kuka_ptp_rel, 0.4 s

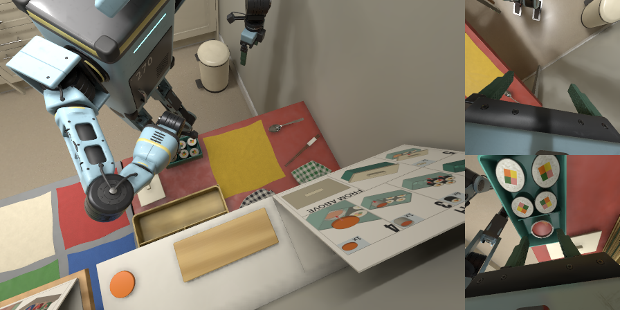R joints 104 42 -123 137 -104 78 50, 234 -212 78, -18 -19 -97, 74 -68 0, 56. L joints -22 134 29 130 109 -56 59, 358 267 232, 0 -1 -100, 1 100 -1, 110. Torso joints 484. Base. Camera 578 -406 964, -11 31 -94, 90 44 4

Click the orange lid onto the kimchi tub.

R: PTP_REL {A1 2.78, A2 1.88, A3 0.48, A4 0.41, A5 2.15, A6 1.12, A7 -5.26}
R: GRIP(60.2)
L: PTP_REL {A1 0.04, A2 0.01, A3 0.01, A4 0.06, A5 -0.01, A6 0.01, A7 0.07}
